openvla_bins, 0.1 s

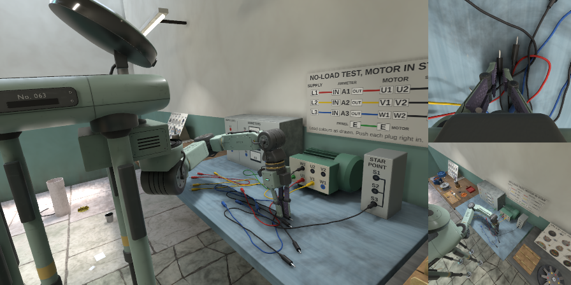R 230 232 760, 17 98 9, -85 19 -48, 11. Base. Camera 437, -8 -97 -23

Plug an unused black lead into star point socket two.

134 123 120 128 123 127 0 128 128 128
